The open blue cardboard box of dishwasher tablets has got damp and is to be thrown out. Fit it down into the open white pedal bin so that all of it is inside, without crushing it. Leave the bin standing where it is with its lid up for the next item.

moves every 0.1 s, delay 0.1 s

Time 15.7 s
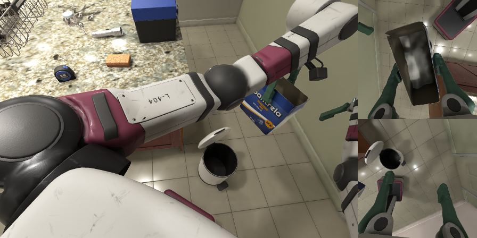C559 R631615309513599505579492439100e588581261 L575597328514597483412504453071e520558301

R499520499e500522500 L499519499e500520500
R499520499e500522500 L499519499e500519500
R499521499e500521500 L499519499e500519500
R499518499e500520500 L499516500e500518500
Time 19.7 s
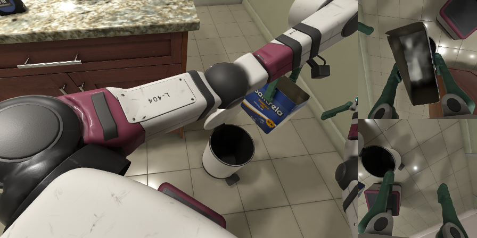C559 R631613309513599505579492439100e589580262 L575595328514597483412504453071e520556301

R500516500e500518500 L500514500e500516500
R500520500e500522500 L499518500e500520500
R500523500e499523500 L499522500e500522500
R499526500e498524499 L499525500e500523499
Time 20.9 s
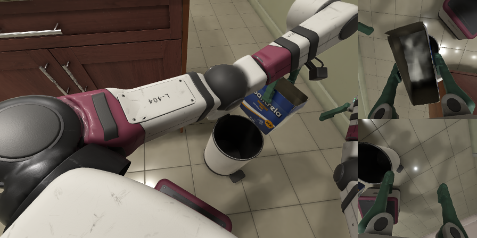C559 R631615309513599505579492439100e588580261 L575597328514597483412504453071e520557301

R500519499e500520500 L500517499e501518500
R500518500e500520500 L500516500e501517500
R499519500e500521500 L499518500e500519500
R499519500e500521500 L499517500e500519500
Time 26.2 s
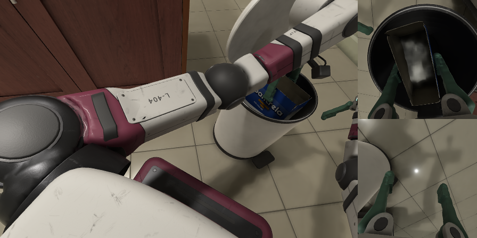C559 R631613309513599505579492439100e589580262 L575595328514598483412504453071e520557301

L497514506499498500500
L497520506499497500500
L497525506499497500500
L498527504499497500500
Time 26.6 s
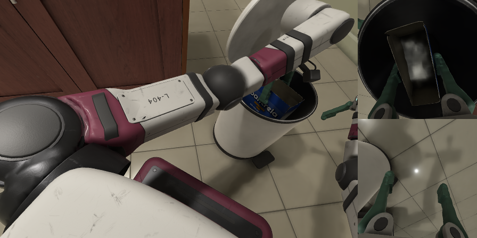C559 R631613309513599505579492439100e589580262 L574602330514597483414504450071e519560301

L497528503
L496528501500498500500
L495528501499498500500
L494528500499498501500
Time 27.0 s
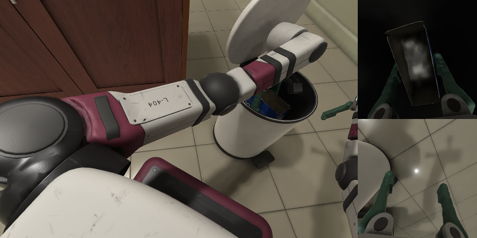C559 R631613309513599505579492439100e589580262 L573615331515597482416503447071e518565301

L493528500499498501500
L492527499499498501500
L492524499499497501500
L494521499499497501500
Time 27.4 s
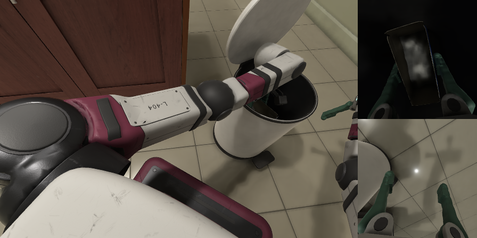C559 R631613309513599505579492439100e589580262 L570629331514597481417501444071e517569301

L495518500499496500500
L497513500500496500500
L499508500500497500500
L500503500500498500500
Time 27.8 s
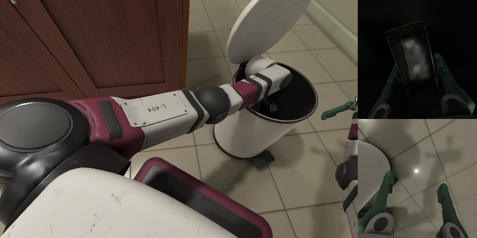C559 R631613309513599504579492439100e589580261 L568638331515597481420500439071e516571300

L500501501
L499501500
hold
hold
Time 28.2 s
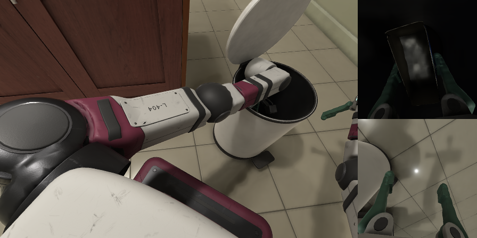C559 R632613309513599505579492439100e589580262 L568639331515597482422500438071e517570301

L499502499499500499523
hold
hold
hold
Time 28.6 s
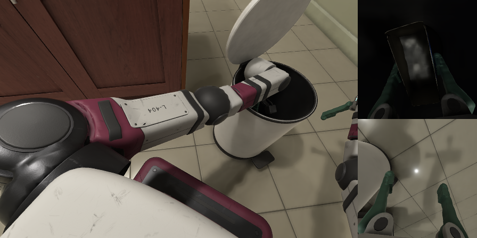C559 R632613309513599505579492439100e589580262 L568639331515597482422501438071e516572300

L500502500
R500500500
hold
hold
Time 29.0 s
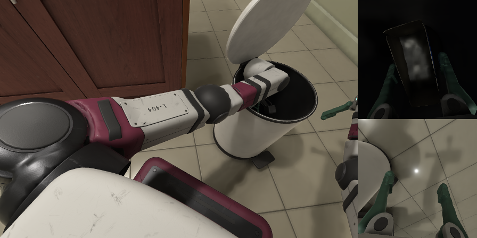C559 R631613309513599505579492439100e589580262 L568639331516597481422501438094e516571300

L500499500
L500496500500500501500
L500493500500500502500
L500487499500500503500
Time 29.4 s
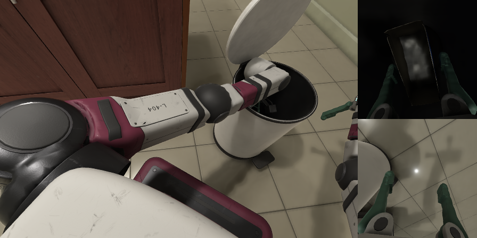C559 R632613309513599505579492439100e589580262 L568638331515597481422500438094e516570301

L501481499500500503500
L504474498500500503500
L506468497499500502500
L509465496
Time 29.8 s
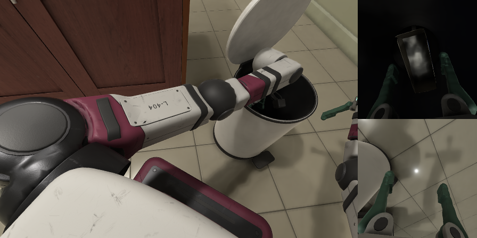C559 R632613309513599505579492439100e589580262 L569629331510598481422496438094e518567300

L511465496499500499500
L512464496499500497500
L511464496499499496500
L511465496499499496500
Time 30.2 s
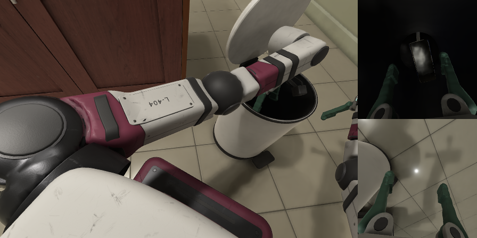C559 R632613309513599505579492439100e589580262 L574613329513597480422498438094e519562301

L511465495499500496500
L511464495500500495500
L509465495500500495500
L508468495500500495500
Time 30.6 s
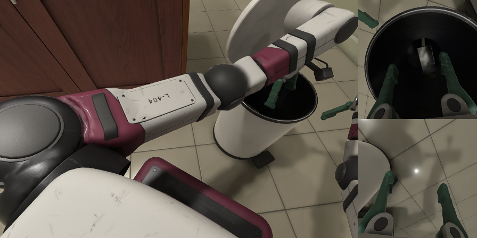C559 R632613309513599505579492439100e589580262 L579597327520596480422503437094e520558301

L507473495500500495500
L505481496
L503489498500500498500
L501495499
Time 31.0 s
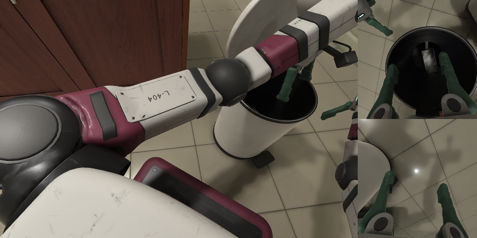C559 R632613309513599505579492439100e589580262 L582587325525595480423508437094e520555301

hold
hold
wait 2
L500501501
L501501501
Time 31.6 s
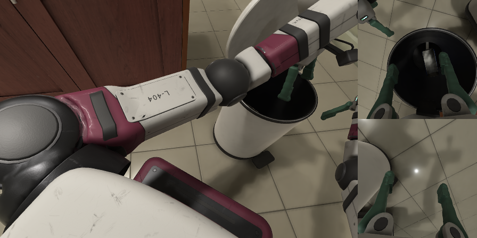C559 R632613309513599505579492439100e589580262 L582586325526594480423508437094e520556301

hold
hold
hold
R500498500 L500498500
R500494500e500496500 L500494500e500495500
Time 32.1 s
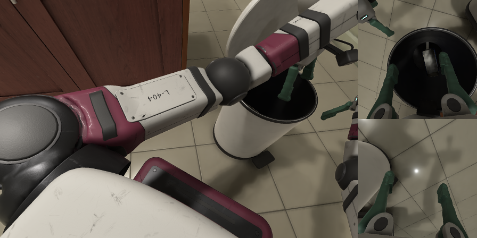C559 R632613309513599505579492439100e589580262 L582586325526594480423508437094e520555302

R500487500e500489499 L500487500e500489500
R500480500e500483500 L500481500e500483500
R500477500e500480500 L500477500e500480501
R500479500e500481500 L500479500e500480500
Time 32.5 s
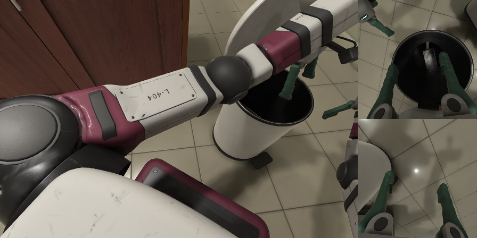C559 R632612309513599505579492439100e589581262 L582585325526594481423509437094e521555302

R500481500e500482500 L500481500e500482500
R500483500e499483500 L499483500e500484500
R500484500e499483499 L499484500e500484500
R499482500e499482499 L500482500e500482500
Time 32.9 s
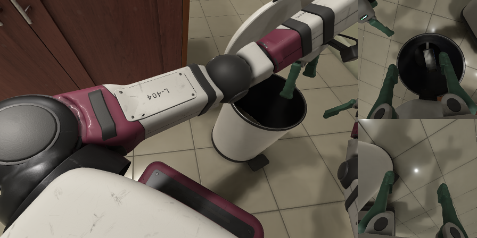C559 R632611309513599505579492439100e589580262 L582584325526594480423509437094e521555302

R499481500e499482500 L500480500e500480500
R500481500e500482500 L500481500e500481500
R500483500e500483499 L500483500e500483500
R500482500e500482499 L500483500e500483500
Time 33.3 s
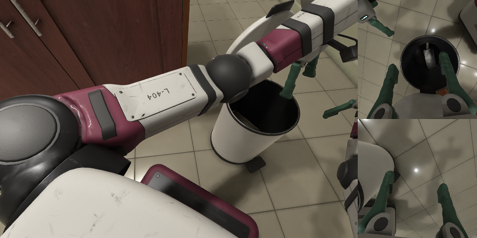C559 R631611309513599505579492439100e589580262 L582584325526594480423508437094e521554302

R500482500e500482499 L500482500e500482500
R500482500e500482499 L500482500e500482500
R500482500e500482499 L500482500e500482500
R500482500e499482499 L500482500e500482500
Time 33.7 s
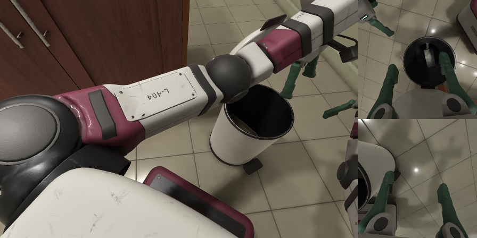C559 R631611309513599505579492439100e589581262 L582584325526594480423508437094e521555302

R500483500e499482499 L500484500e500483500
R500488500e498484499 L500488500e500486499
R500494500e499491499 L500494500
hold
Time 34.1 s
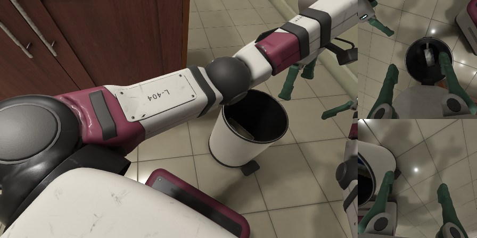C559 R632613309513599505579492439100e589581262 L582586325526594481423509437094e520555302

L500500500
hold
hold
hold
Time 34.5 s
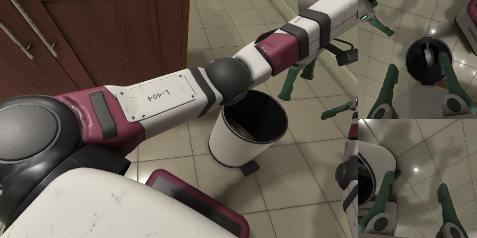C559 R631613309513599505579492439100e589580262 L582586325526594480423508437094e520555302

hold
hold
hold
hold
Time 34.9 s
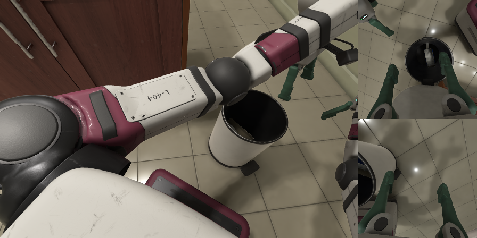C559 R631613309513599505579492439100e589580262 L582586325526594480423508437094e520555302

hold
hold
hold
hold
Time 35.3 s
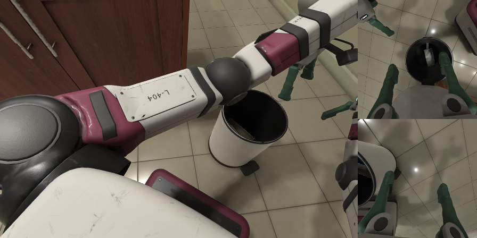C559 R631613309513599505579492439100e589580262 L582586325526594480423508437094e520555302

done
